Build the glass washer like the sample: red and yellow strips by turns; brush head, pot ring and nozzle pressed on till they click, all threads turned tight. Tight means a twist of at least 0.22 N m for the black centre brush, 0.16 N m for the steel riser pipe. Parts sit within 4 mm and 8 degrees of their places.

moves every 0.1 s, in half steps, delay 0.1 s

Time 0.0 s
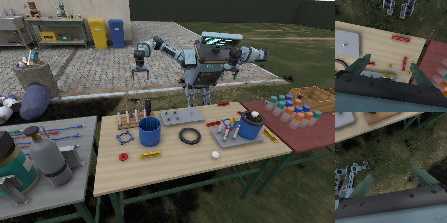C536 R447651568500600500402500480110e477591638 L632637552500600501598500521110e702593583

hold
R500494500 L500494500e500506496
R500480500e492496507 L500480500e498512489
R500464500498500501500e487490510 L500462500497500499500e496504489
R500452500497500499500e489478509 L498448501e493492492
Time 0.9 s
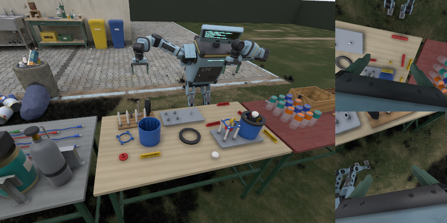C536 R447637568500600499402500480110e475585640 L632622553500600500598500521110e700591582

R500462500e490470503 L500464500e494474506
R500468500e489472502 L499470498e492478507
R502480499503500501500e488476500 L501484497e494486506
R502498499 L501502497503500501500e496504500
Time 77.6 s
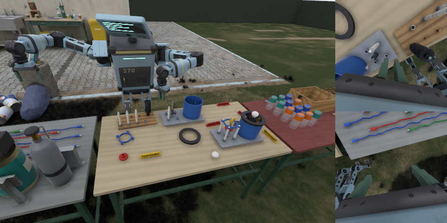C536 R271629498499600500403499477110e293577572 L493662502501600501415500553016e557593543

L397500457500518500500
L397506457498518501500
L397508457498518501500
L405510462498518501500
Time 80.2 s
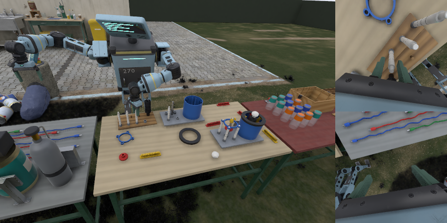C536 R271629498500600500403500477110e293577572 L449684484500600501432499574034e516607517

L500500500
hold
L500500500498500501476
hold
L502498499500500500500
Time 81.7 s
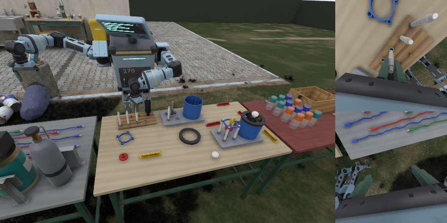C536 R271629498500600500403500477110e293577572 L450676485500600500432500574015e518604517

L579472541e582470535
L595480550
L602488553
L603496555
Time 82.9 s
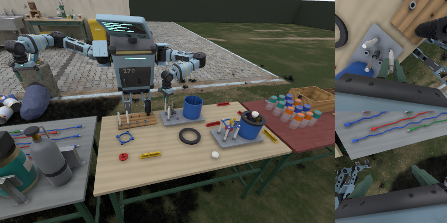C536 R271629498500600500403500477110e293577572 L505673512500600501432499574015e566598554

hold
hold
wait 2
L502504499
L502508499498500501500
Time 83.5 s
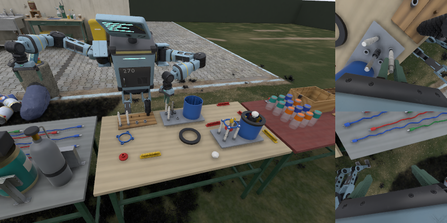C536 R271629498500600500403500477110e293577572 L506674513500600501432499574015e567599556

L501510502
L501510502
L500510500
L499512498
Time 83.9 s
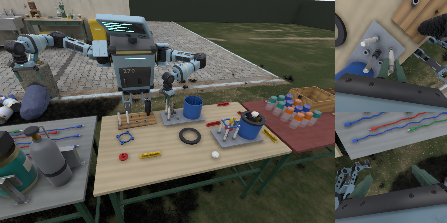C536 R271629498500600500403500477110e293577572 L506676513499600500432500574015e567600556

L500512500
L500512500
L500510500
L500510500
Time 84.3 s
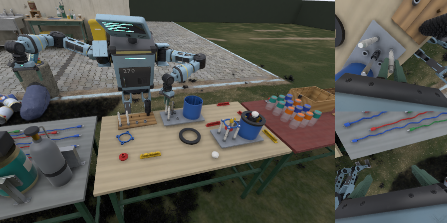C536 R271629498500600500403500477110e293577572 L506679513499600500432500574015e567601556

L500510500
L500512500
L500510500
hold
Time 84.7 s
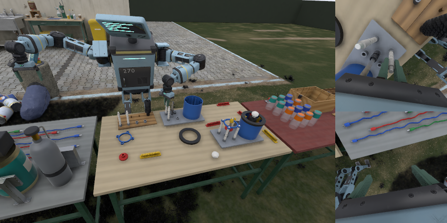C536 R271629498500600500403500477110e293577572 L506681513499600500432500574015e567603555

hold
L500500500
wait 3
L500500500500500500519
hold
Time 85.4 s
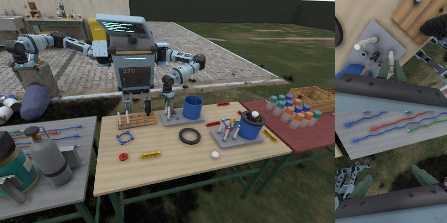C536 R271629498500600500403500477110e293577572 L506681513499600500432500574015e567603555

hold
hold
L500492500
L500468500
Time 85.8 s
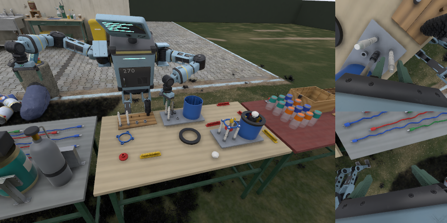C536 R271629498500600500403500477110e293577572 L506681513499600500432500574034e567603555

L493444497
L475426489
L450426479
L425444466e454464435
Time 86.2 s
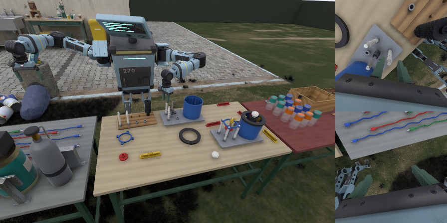C536 R271629498500600500403499477110e293577572 L502668511499600500432500574034e566598555

L408466455e433472416
L399486453e421488412
L396496451e414496416
L397502453e410500424
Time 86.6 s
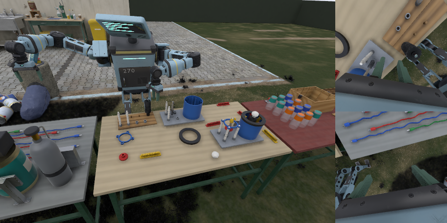C536 R271629498499600500403499477110e293577572 L481662502500600500432500574034e552593538

L397502450e406502433
L398506452e404508441
L398506452
L399510453500500500500
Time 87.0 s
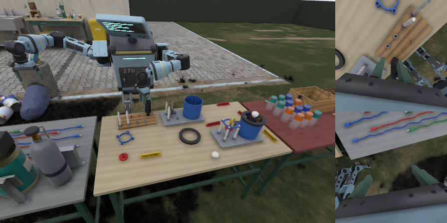C536 R271629498499600500403499477110e293577572 L458662491500600500432500574034e531593523

L402512454
L415516460
L433520466
L458524476
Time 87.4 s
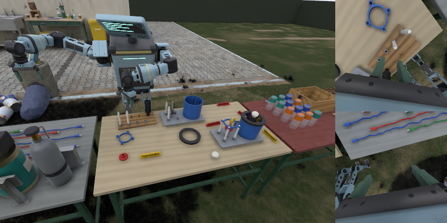C536 R271629498500600500403500477110e293577572 L438665483500600501432499574034e509597515

L477522486
L491512494
hold
hold
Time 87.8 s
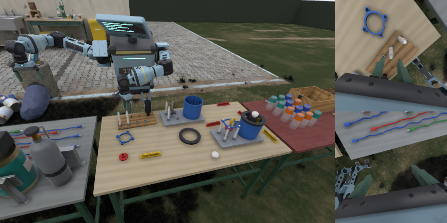C536 R271629498500600500403500477110e293577572 L433669480500600500432500574034e502600514

hold
hold
L499522498
L498544497
L500556496
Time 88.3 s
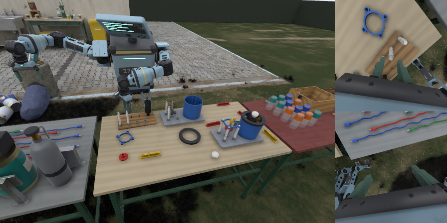C536 R271629498500600500403500477110e293577572 L433672480500600500432500574034e501601514

L501554497
L500546500
L500532500
L500516500
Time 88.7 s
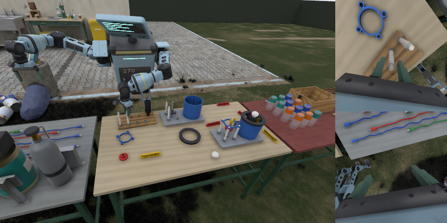C536 R271629498500600500403500477110e293577572 L433683480500600500432500574034e500608514

hold
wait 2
L500500500502500499476
hold
hold
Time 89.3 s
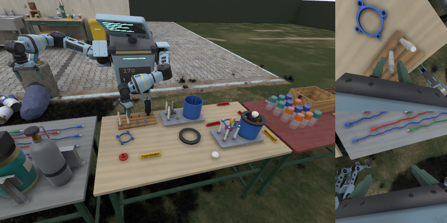C536 R271629498500600500403500477110e293577572 L433684480500600501432500574033e499609514

hold
hold
hold
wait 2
L500480500
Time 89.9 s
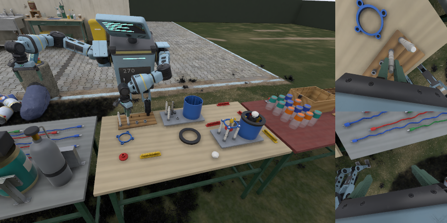C536 R271629498500600500403500477110e293577572 L433684480500600501432500574015e499609514

L500458500
L500442500
L501434502
L503414505
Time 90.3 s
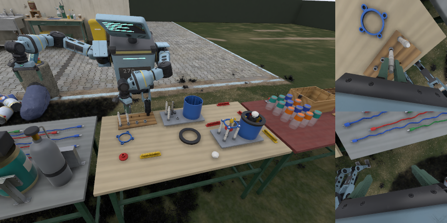C536 R271629498500600500403500477110e293577572 L433674480500600501432500574015e500605514

L503400510e516438507
L506394517
L508396525
L510410529
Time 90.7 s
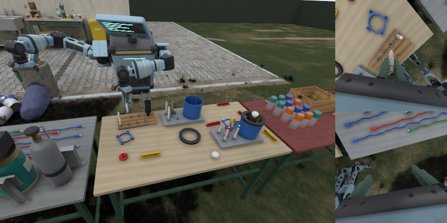C536 R271629498500600500403500477110e293577572 L434652482500600501432500574015e503592515

L510428529
L509448523
L506464517
L503482510
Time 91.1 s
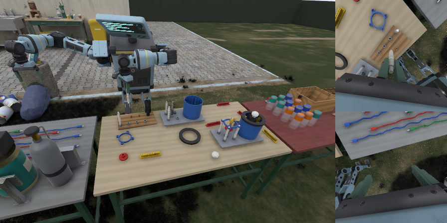C536 R271629498500600500403500477110e293577572 L436638488500600501432500574015e507583517

L502494503
hold
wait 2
B500502500
B500505500
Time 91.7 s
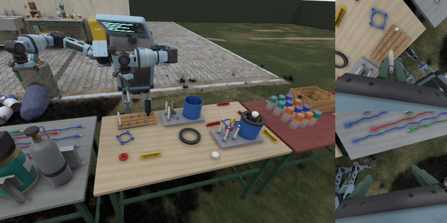C536 R271629498500600500403500477110e293577572 L437636489500600501432499573015e508582518

B500509500
B500513500
B500517500
B500520500
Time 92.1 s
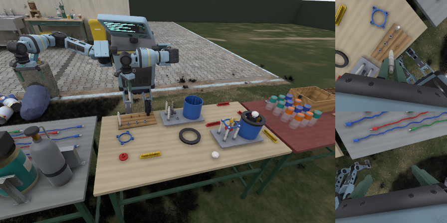C536 R274629499500600500403500477110e297577573 L440636489500600501432499573015e512582519

B500523500
B500526501
B500529501
B501531500
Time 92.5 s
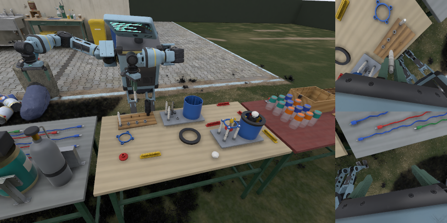C536 R284629501500600500403500477110e306577575 L450636492500600501432499573015e521582521

B501533500
B500534500
B500536500
B500537501
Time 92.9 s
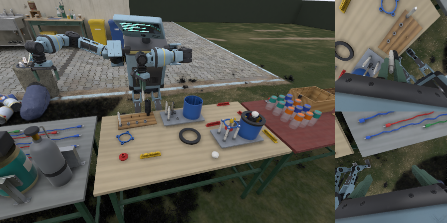C536 R298629504500600500403500477110e320577578 L464636495500600501432499573015e535582524

B500538501
B500538500
B500538500
B500538500
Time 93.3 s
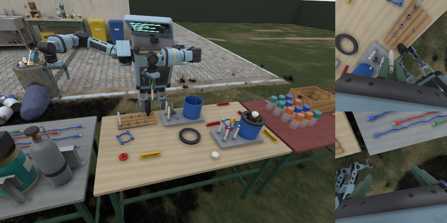C536 R315629508500600500403500477110e337577582 L481636499500600501432499573015e552582528

L500500500 B501537501
B501535501
B500533500
B500532500
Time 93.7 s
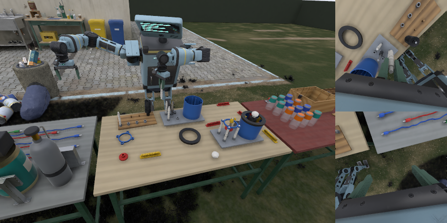C536 R331629511499600500403499477110e353577585 L497636503500600501432499573015e568582532

B500530500
B500527500
B500524500
B500522501
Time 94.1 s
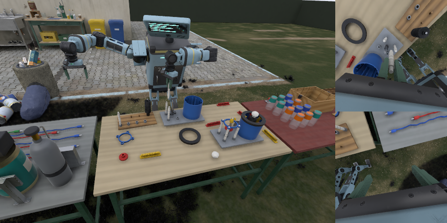C536 R344629515499600500403499477110e365577588 L510636506500600501432499573015e581582535

B500518501
B500515500
B500511500
B500508500
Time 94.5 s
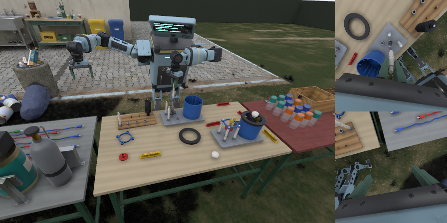C536 R352629516499600500403499477110e374577590 L518636508500600501432499573015e589582538

hold
hold
hold
hold
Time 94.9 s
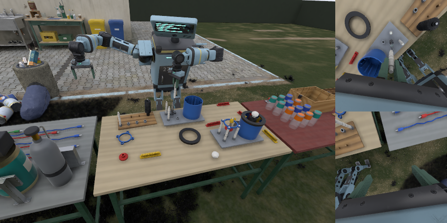C536 R354629517500600500403499477110e376577591 L520636508500600501432499573015e591582538

hold
L504504502
L509520511
L515542521
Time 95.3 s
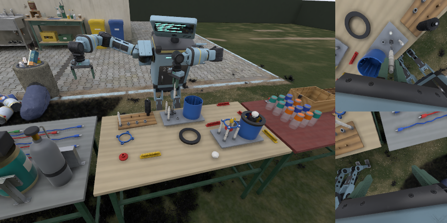C536 R354629517500600500403500477110e375577591 L520637508500600501432499573015e591582538

L517568527
L516586530
L512596528
L507594519
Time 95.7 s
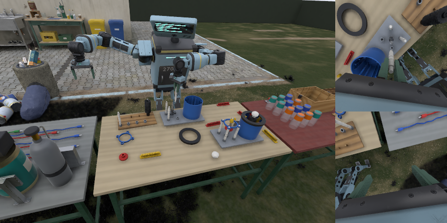C536 R354629517500600500403500477110e375577591 L523651514500600501432500573015e596588538

L503582512500502500500
L501570506
L500552504
L501536502
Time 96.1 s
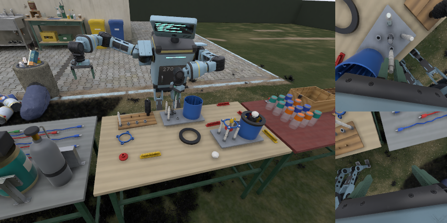C536 R354629517500600500403500477110e375577591 L524669517500600501432499574015e598598537

L500518500
hold
hold
hold
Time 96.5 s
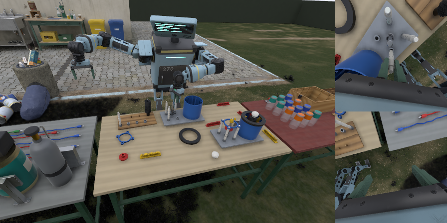C536 R354629517500600500403500477110e375577591 L525674518500600501432500574015e597601536

hold
L500502500
L498506501
L498510501498500501500
L498512501
L500512500
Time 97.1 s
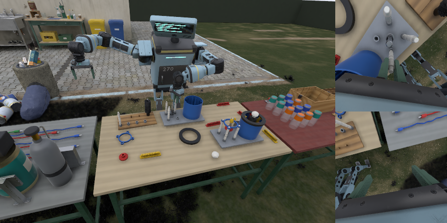C536 R354629517500600500403500477110e375577591 L524676518500600500432500574015e597602536

L500512500
L500510500
L500510500
L500512500
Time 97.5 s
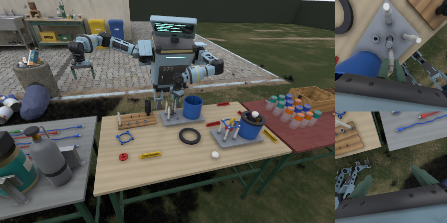C536 R354629517500600500403500477110e375577591 L524678518500600500432500574015e597603536

L500512500
L500510500
L500510500
L500510500
